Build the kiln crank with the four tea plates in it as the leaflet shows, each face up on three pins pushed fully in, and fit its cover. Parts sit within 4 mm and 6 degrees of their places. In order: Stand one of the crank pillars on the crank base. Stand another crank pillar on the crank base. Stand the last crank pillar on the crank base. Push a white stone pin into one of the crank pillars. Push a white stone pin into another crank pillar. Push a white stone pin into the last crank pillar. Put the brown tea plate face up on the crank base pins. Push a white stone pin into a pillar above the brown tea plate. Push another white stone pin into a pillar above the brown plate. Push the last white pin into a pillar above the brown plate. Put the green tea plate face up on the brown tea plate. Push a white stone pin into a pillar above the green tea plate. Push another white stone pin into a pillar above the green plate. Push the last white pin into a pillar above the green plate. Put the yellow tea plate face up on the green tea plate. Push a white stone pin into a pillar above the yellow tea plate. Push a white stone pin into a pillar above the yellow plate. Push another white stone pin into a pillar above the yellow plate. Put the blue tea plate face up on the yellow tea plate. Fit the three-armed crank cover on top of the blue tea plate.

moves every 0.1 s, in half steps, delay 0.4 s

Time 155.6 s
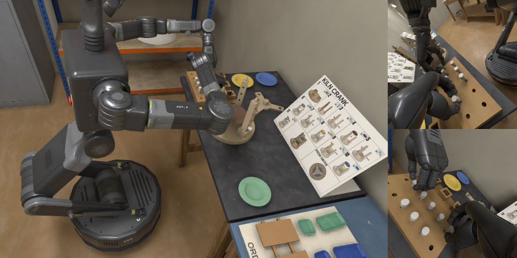C546 R544700502500600500583500556021t515529624i524564625m507565625r490541566l479539559e536653409 L534700540500600500485500599021t515471625i523435625m506436626r490460566l478461559e458657561

Rt500499500i500495500m500498500
Rt500503499i500499500
Rt500508498i499499499m500498499r500500498l500500499
R500492498t501510498i499499499r500500497l500500497
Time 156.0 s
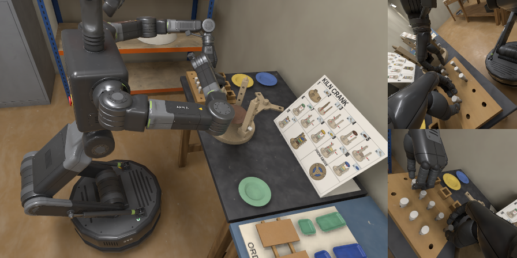C546 R544700501500600500583500555012t515533624i524560625m507560625r490541566l479539559e536654408 L534700540500600500485500599021t515471625i523435625m506436626r490460566l478461559e458657561

R498482498t501508498m500497499
R497464493i499495499m499495498r500500497l501500497
R492450485502500502500t500507498r500500497
R482436467505502507500l501501498e508470469
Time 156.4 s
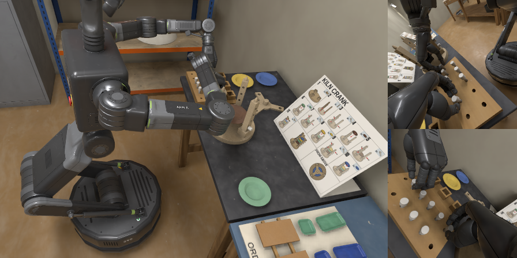C546 R544700501500600500583500555010t515534624i524558626m507559625r490541565l479539559e536654408 L534700540500600500485500599021t515471625i523435625m506436626r490460566l478461559e458657561

R473428448508502511500r500500497l500500498
R460424426510504514500t500508497l500500498
R454426409514506518500r500501497l500500498 L499498496
R454428400515504520500l500501498
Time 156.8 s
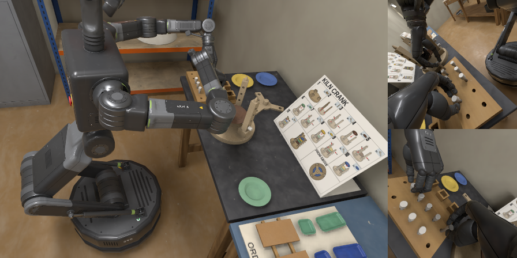C546 R543693500499600501583500555008t516535624i523558626m506559625r490540561l479539556e537651407 L534700540500600500485500599021t515471625i523435625m506436626r490460566l478461559e458657561

R458428395517504525500
R467430390520506529500e477486376
R476436385524508532500r499501499l500501499
R491444381527510536500
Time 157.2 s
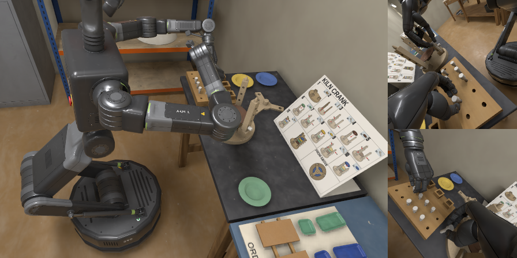C546 R535678486490599509585504553008t515535624i523558626m506559625r490540558l479540553e538646392 L534700540500600500485500599021t515471625i523435625m506436626r490460566l478461559e458657561

R507452380531510541500
R529466383532510545500
R550482390535512550500
R574502404538512548500
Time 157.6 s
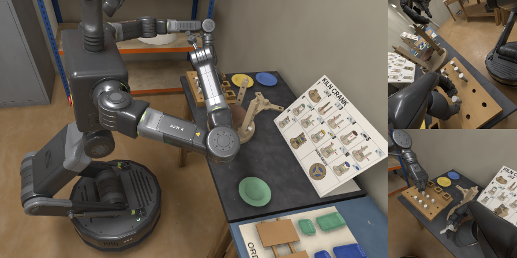C546 R527663463472593525586512550008t515535624i523558626m506559625r490541557l478541552e533644365 L534700540500600500485500599020t515471625i523435625m506436626r490460566l478461559e458657561

R594522421538512546500
R605538442534512541500
R613552460529512538500
R612560480525510534500e537544538
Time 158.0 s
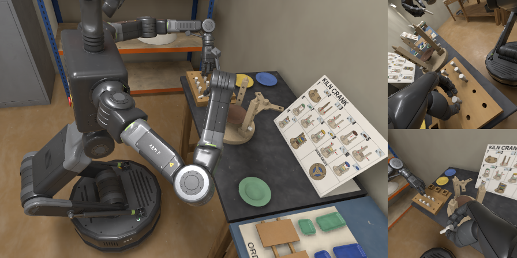C546 R532655439448570549583528548008t515535624i523558626m506559625r490542556l478541551e513646334 L534700540500600500485500599020t515471625i523435625m506436626r490460566l478461559e459657561

R608566493522508527500e551550556
R606568505519506523500
R603568513515506520500
R591564517514506518500
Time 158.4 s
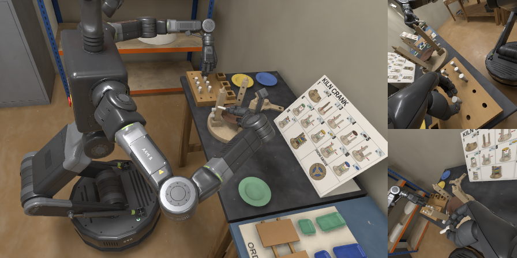C546 R554661426436536568576541550008t515535624i523558626m506559625r490542556l478541551e507650330 L534700540500600500485500599020t515471625i523435625m506436626r490460566l478461559e459657561

R576560521512504514500
R553550522507504511500
R531540523505502507500
R510524518
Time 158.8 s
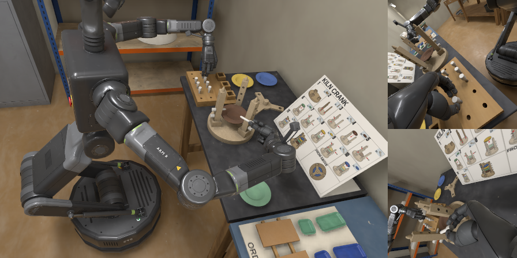C546 R578676425435512575570548553008t515535624i523558626m506559625r490542556l478541551e519662346 L535700540500600500485500599020t515471625i523435625m506436626r490460566l478461559e459657561

R498512512500500502500
R495504505t500507498i499496498m500495498r500501499
hold
hold
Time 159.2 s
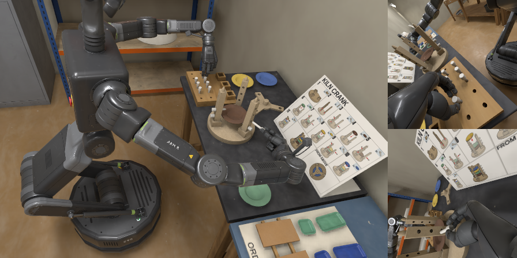C546 R592688429437501577567550555008t515535624i523558626m506559625r490542556l478541551e528667365 L535700540500600500485500599020t515471625i523435625m506436626r490460566l478461559e458657561

hold
hold
hold
R496494501
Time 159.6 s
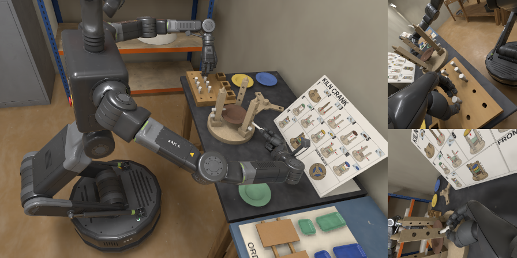C546 R592690431437500577567550555008t515535624i523558625m506559625r490543556l478541551e529668367 L534700540500600500485500599020t515471625i523435625m506436626r490460566l478461559e458657561

hold
hold
R496498501498502498500
R494496501
R494496501498502498500
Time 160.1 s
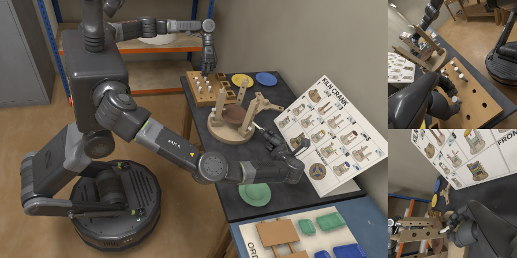C546 R592689431437500577567550555008t515535624i523558625m506559625r490543556l478541551e529668367 L534700540500600500485500599020t515471625i523435625m506436626r490460566l478461559e458657561

R492498503498502498500
R491498507
R488496510498500500500
R486496514
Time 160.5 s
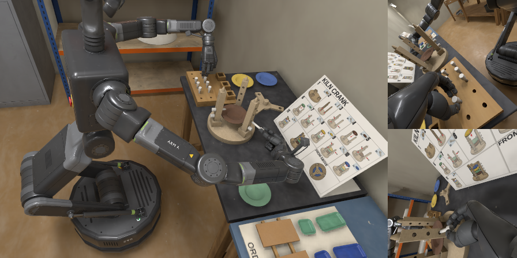C546 R591689431437501578568550554008t515535624i523558625m506559625r490543556l478541551e528669365 L535700540500600500485500599020t515471625i523435625m506436626r490460566l478461559e458657561

R483498518
R479498521e493500489
R478498525t499507499i500496499e494500487
R478496523
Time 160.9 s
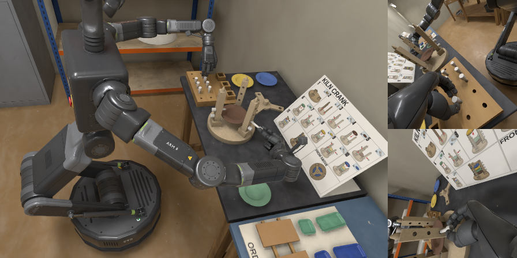C546 R590689433438503578569550553008t515535624i523558625m506559625r490543556l478541551e527669363 L535700540500600500485500599020t515471625i523435625m506436626r490460566l478461559e458657561

R478498523
R484496516
R490498511
R495496505
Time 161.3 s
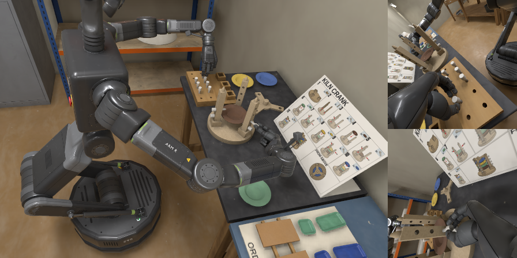C546 R586689437438503578569550553008t515535624i523558625m506559625r490543556l478541551e525669360 L535700540500600500485500599020t515471625i523435625m506436626r490460566l478461559e458657561

hold
hold
Rt500508497m500495497
hold
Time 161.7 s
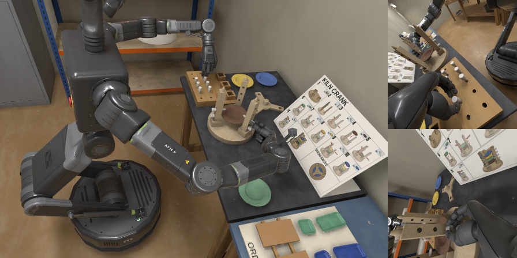C546 R583689441438503578569550553008t514535625i524557625m506559625r490543556l478541551e524670358 L534700540500600500485500599020t515471625i523435625m506436625r490460566l478461559e458657561

hold
R498500502
hold
hold
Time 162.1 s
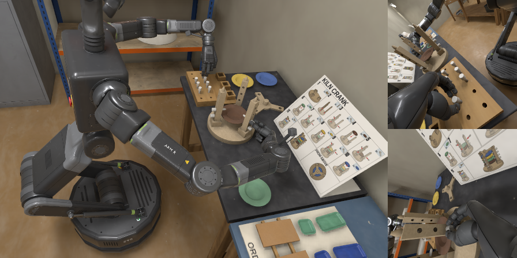C546 R583689441438503578569550553008t514535625i524557625m506559625r490543556l478541551e524670358 L534700540500600500485500599020t515471625i523435625m506436625r490460566l478461559e459657561

R496500501t500506498i499498499m500496498 L497500504t500496500i500503500m500503500
Rt500502500i500499500m500499500 L497500506t500494500i500505500m500505500
Rt500499500i500501500m500501500 L497500504t500494500i500505500m500505500
R496498501t500499500i500502500m500502500 Lt500494500i500506500m500506500
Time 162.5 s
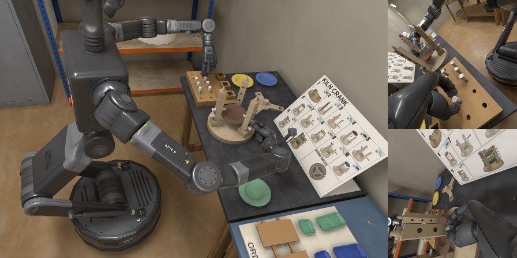C546 R583689441438503578569550553008t514535624i524557625m506558625r490543556l478541551e524670358 L534700540500600500485500599020t515471625i523435625m506436625r490460566l478461559e458657561

Rt500499500i500502500m500502500 Lt500499500i500506500m500506500
Rt500498500i500502500m500503500 Lt501496498i500502499m500501499
Rt500496500i500505500m500504500r500499501l500499501 Lt501490497i499502498m500502498r500500498l501500498
Ri500505500r500499502l501498503 Lt501488496i499502498r500500497
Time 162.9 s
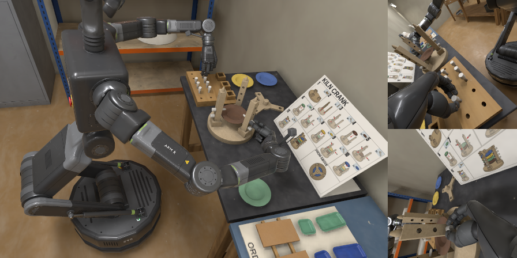C546 R583690441438503578569550553010t515533625i524557625m506559625r490543556l478541551e524671358 L534700541500600500485500599012t515466625i523440626m506440626r490460566l478461559e458657561

R501496496r500498506l501498505 L498492500i499504498m500504498l501499497
R505496491r500499504 L498482500t501492497i499506498r500500497e500486502
R512496484 L498468500r500500497l500500498
R518494476t501500500r500500502l500500502 L498458502l500500498
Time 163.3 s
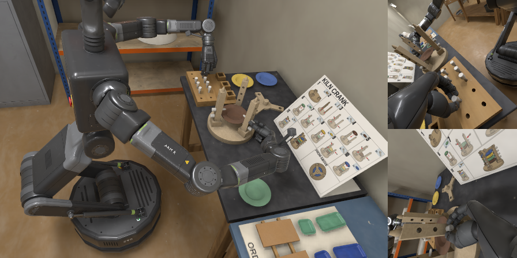C546 R583690441438503578569550553016t514531625i524560625m506562625r490542556l478541551e524671358 L534700541500600500485500599009t515465625i524441626m506442625r490460565l479461559e458657561

R520490473 L498450500i499505499r499500497l500500498
R520488475r500500502l500500502 L496448499
R515486480r500500502 L496456499r500499497l500499498
R508486487r500500502l501500502 L498472502
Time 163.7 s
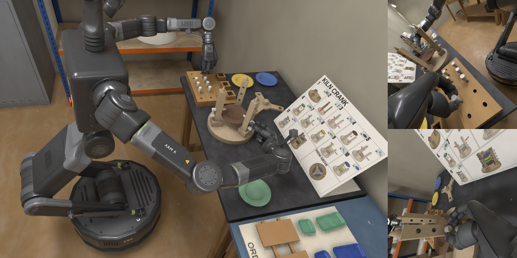C546 R584690439438503578569550553020t514529625i524564625m506564625r490541561l479539556e524670359 L534697541500600500485500599008t515464624i524441625m506442625r491460561l479460556e458655562

Rr500500502 L498484502
Rr500500502 Lr499499499l500499498
hold
hold
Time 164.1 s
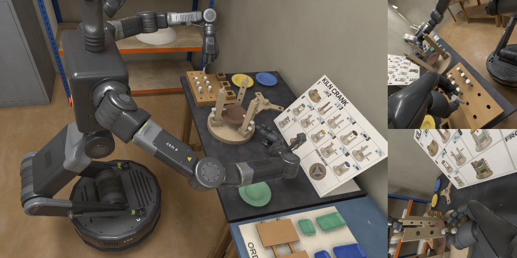C546 R589688434438503578569550553020t515529625i524564625m506564625r490541563l478539558e526668361 L534687541500600500485500599008t515464624i524441626m506442625r490460559l479460553e459651562

Lt500492498r500499499
hold
L496500501
L495500503
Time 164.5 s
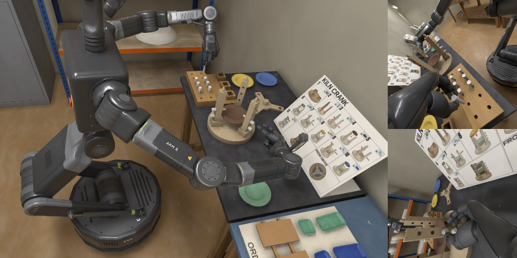C546 R590687433438503578569550553020t515529625i524564625m506564625r490541566l479539559e527668361 L534685541500600500485500599008t515464624i524441626m506442625r490458557l478458551e459650562

hold
hold
L498498500
B500501499
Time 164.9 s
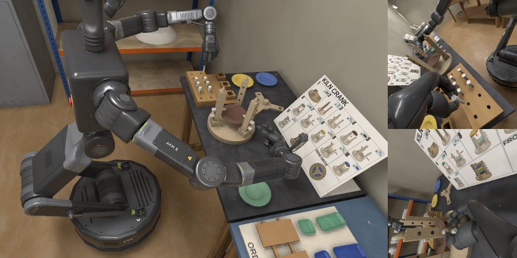C546 R590687433438503578569550553020t515529625i524564625m506564625r490541566l479539559e527668361 L534685541500600500485500599008t515464624i524441626m506442625r490458556l478458551e459650562

B502506493
B505517480
B509529466
B513539453
B516548443
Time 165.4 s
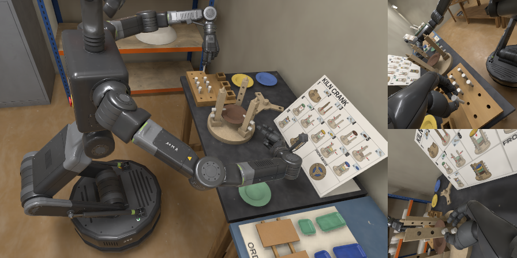C546 R590687432438503578569550552020t515529625i524564625m506564625r490541566l479539559e527668361 L534685541500600500486500599008t515464624i524441626m506442625r490458556l478458551e459650562

B518554436
B520558431
B521559428
B520558429
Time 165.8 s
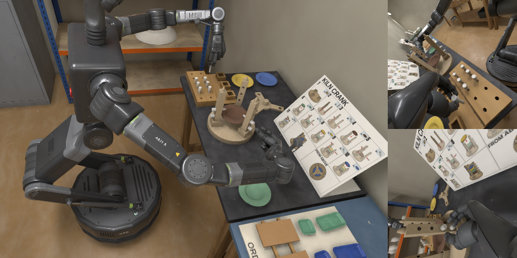C546 R586687428448503585574550544020t515529625i524564625m506564625r490541566l479539559e518668364 L544685542500600500497500600008t515464624i524441626m506442625r490458556l478458551e470650571

B519554434
B517549441
B513541452
B509530464
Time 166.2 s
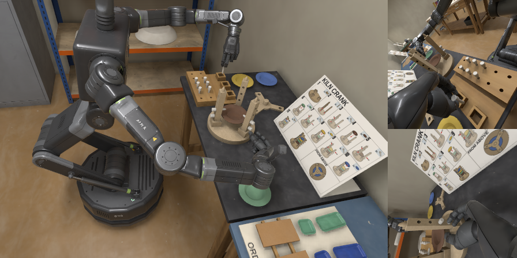C546 R579687421467503594582550527020t515529625i524564625m506564625r490541566l479539559e499668373 L562685542500600500518500598008t515464624i524441626m506442625r490458556l478458551e495650585

B506519477
B503508490
hold
hold
